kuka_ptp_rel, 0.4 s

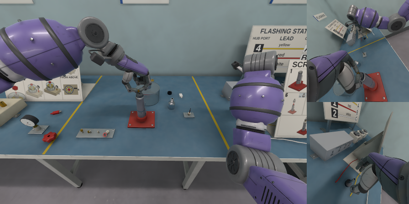R joints 79 10 12 88 -38 -111 44, 575 -414 86, 0 0 -100, 17 -99 0, 54, tips 15 13 124, 24 81 125, 6 81 125, -10 40 66. L joints 124 38 -78 90 102 -67 -19, 565 54 166, 0 0 -100, -33 94 0, 0, tips 18 -34 107, 19 -53 108, 6 -44 68, -10 -41 60. Torso joints 311. Base. Head 0 40. Camera 202 0 421, 77 0 -64, 0 -100 0

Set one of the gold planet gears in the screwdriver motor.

R: PTP_REL {A1 0.45, A2 0.10, A3 -0.09, A4 0.20, A5 -0.07, A6 -0.41, A7 -0.28}
R: GRIP(54.2)
L: PTP_REL {A1 0.93, A2 0.45, A3 -2.37, A4 0.43, A5 0.79, A6 1.89, A7 -0.34}
SET_torso({t1 -3.3})
